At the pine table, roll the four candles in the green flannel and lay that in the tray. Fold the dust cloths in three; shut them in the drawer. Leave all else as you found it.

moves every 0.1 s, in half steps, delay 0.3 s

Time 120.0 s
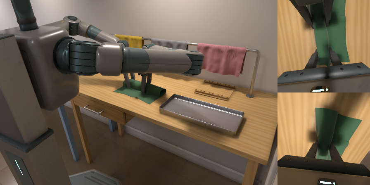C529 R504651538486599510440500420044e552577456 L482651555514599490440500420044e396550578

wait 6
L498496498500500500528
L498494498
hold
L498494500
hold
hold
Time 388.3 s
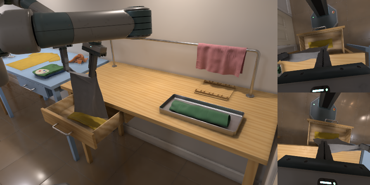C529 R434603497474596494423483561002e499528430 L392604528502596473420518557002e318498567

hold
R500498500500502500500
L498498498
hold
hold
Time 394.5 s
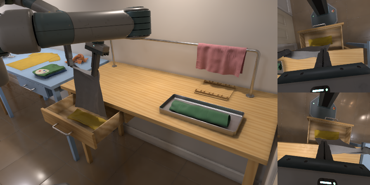C529 R437604501473596495423482562002e498529432 L396600535502596473420518557002e319498567

R496520492 L496518494
R489518486 L489516488
R483516475 L481516475
R476516467 L472516463
R470520459 L464518454
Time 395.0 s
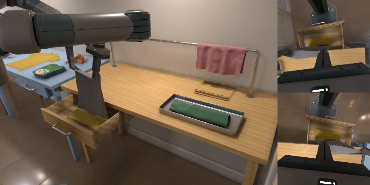C529 R437608501474596495423482562002e498531432 L397605536502596473420518557002e321501567

R466524456 L459522448e492506502
R464530454 L457530446e496510502
R466536456500500500500 L457538446e496526504
R470542459 L462544450e492544508
R474544465 L466546458e494550508
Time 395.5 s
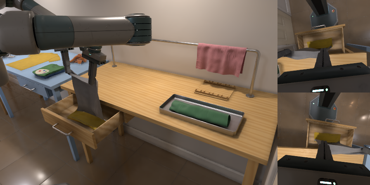C529 R432613494474596495423482562002e498534430 L391609528503596473420518557002e319501568

R483532477 L479532471
hold
hold
hold
hold
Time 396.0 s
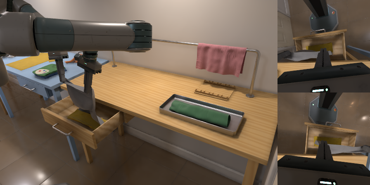C529 R426621487474596495423482562002e499539428 L385617519503596473420518557002e318508569

hold
hold
hold
hold
hold
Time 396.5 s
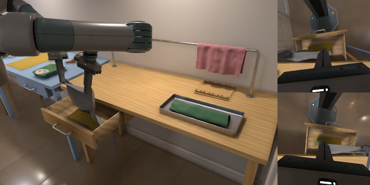C529 R426621487474596495423482562002e498540428 L385618519502596473420518557002e318508569

hold
R498498496 L489496488
R496498494 L481492477
R494498490 L472490467
R491496488 L468488461
R491496488 L466490460
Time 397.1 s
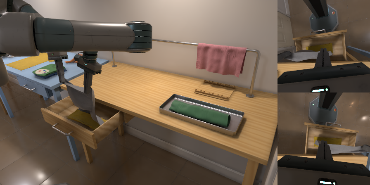C529 R426621487474596495423482562002e499540428 L384618518502596473420518557002e318508569

R491498488 L466490458e486510503
R494500490 L470494463e488518503
R494500490 L474496467e486522505
Le488518505
R498500494
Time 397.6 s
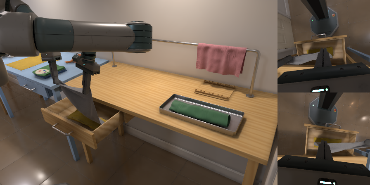C529 R425621485474596495423482562002e499540427 L378616510503596473420518557002e315507569

hold
hold
hold
L496498498
hold
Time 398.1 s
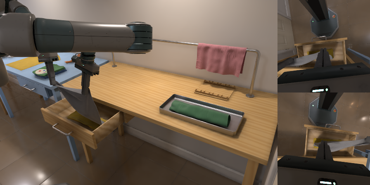C529 R424621484473596495423482562002e499540427 L376615507503596473420518557002e313511570

hold
hold
hold
hold
hold
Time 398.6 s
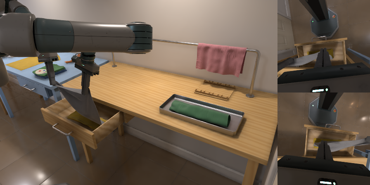C529 R424621484473596495423482562002e499540427 L376615507503596473420518557002e313511570

hold
R498506494 L500510502
R491516488e498502504 L502522504
R487528481e498512500 L504536506
R485536477 L506542510
R483540475 L509546512
R481542475 L508548510
R483540477 L508546510
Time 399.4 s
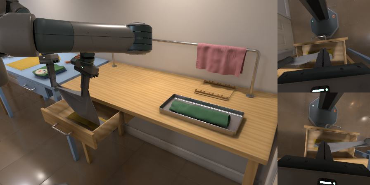C529 R423624482474596495423482562002e499541427 L376619508503596473420518557002e314513570

R485536481 L506544508
R489524486 L504530508
R494512492
hold
L498498498
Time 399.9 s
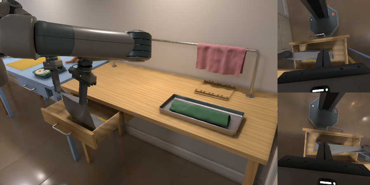C529 R420633478474596495423482562002e498547426 L378629510502596473420518557002e316520570

hold
hold
hold
hold
hold
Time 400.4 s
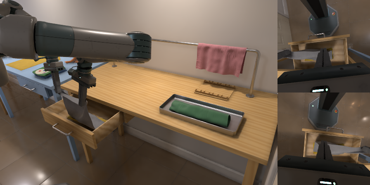C529 R419634478474596495423482562002e497548425 L378630511503596473420518557002e317521570

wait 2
R504510506 L504512506e512502499
R511522516 L511526516
R519536525 L521540527
R526540533 L526548533
R530544539 L528550537
R530544539 L530552539
R530544539 L530552539
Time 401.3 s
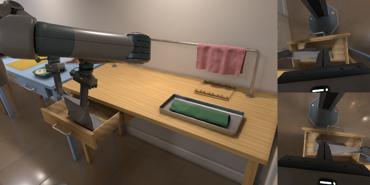C529 R420637480474596495423482562002e497550426 L380634513502596473420518557002e318523570

R530544541 L530552539
R530546541e485516523 L530552537
R530546541 L530550537
R528544539 L528548535
R526538533 L526542533
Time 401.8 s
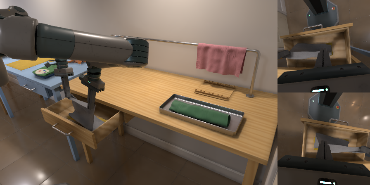C529 R427646488473596494423482562002e494554429 L386645521502596472420518557002e322531569

R517524523 L517528521
R509512512
hold
hold
hold
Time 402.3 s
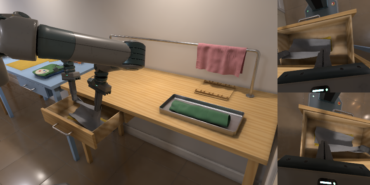C529 R433655496473596494423482562002e492557433 L392655528502596473420518557002e326538567

hold
R496510496 L502510504
R494522490 L504520508
R487532483 L502532504e514522493
R483534477 L498534496
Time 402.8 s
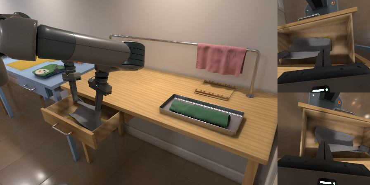C529 R433656496474596495423482562002e491558433 L392655529502596473420518557002e326538567

R479532471 L487536485
R476534467 L481536475
R474534465 L472538465e488536495
R474534465 L470538461e480548493
R472534465 L466538458e476548493
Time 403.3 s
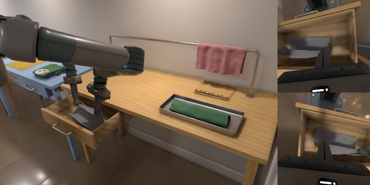C529 R430663493474596495423482562002e490562432 L392662528502596473420518557002e328542566

R472534465 L466536458
R472532467e492520494 L466532456
R476530467 L468528457
R485520477 L478518469
hold
